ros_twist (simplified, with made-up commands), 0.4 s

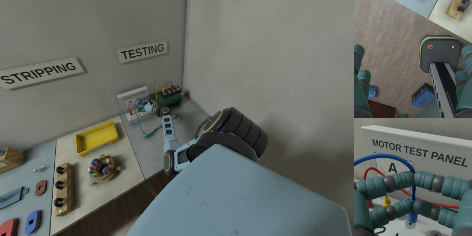R 622 -430 143, 100 -5 -7, -5 -100 9, 0, tips 19 -4 109, 19 7 109, -19 8 108, -19 -7 108. L 474 309 291, 0 0 -100, 0 -100 0, 112, tips 19 66 131, 19 -66 131, -19 -66 131, -19 66 131. Base. Head -57 49. Camera 96 -64 663, 36 -55 -76, -84 -55 0

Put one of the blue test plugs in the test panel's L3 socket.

right_twist: {linear: {x: 0.008, y: 0.000, z: -0.003}, angular: {x: 0.10, y: -0.10, z: -0.07}}
right_gripper: {position: 0.000}
right_thumb: {thumb_x: 0.000, thumb_y: 0.000, thumb_z: 0.000}
right_index: {index_x: 0.000, index_y: 0.000, index_z: 0.000}
right_middle: {middle_x: 0.000, middle_y: 0.000, middle_z: 0.000}
right_ring: {ring_x: 0.000, ring_y: 0.000, ring_z: 0.000}
left_twist: {linear: {x: 0.000, y: 0.000, z: 0.000}, angular: {x: 0.00, y: 0.00, z: 0.00}}
left_gripper: {position: 0.112}
left_thumb: {thumb_x: 0.000, thumb_y: 0.000, thumb_z: 0.000}
left_index: {index_x: 0.000, index_y: 0.000, index_z: 0.000}
left_middle: {middle_x: 0.000, middle_y: 0.000, middle_z: 0.000}
left_ring: {ring_x: 0.000, ring_y: 0.000, ring_z: 0.000}
cmd_vel: {linear: {x: 0.000, y: 0.000}, angular: {z: 0.000}}
head: {pan: 0.00, tilt: 0.00}
